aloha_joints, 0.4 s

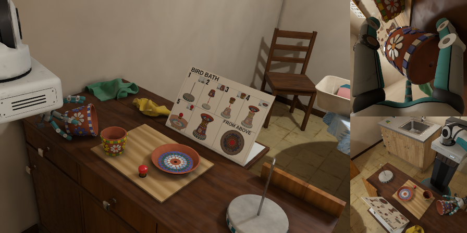R joints -73 89 75 -67 75 57, 396 345 885, 77 -53 -34, 45 84 -29, 158, tips 0 -94 145, 88 -28 146, 54 75 146, -54 74 146, -87 -28 146. Torso joints 920. Base. Camera -113 -769 1591, 61 62 -50, 74 -66 8
[-1.282, 1.560, 1.317, -1.178, 1.315, 0.997, 1.00, 0.000, -0.094, 0.145, 0.088, -0.028, 0.146, 0.054, 0.075, 0.146, -0.054, 0.074, 0.146, -0.087, -0.028, 0.146, 0.920, 0.000, 0.000, 0.000]

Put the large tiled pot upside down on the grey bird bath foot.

[-1.277, 1.568, 1.310, -1.185, 1.313, 0.998, 1.00, 0.000, -0.088, 0.146, 0.078, -0.025, 0.146, 0.053, 0.074, 0.147, -0.048, 0.067, 0.146, -0.078, -0.025, 0.147, 0.920, 0.000, 0.000, 0.000]
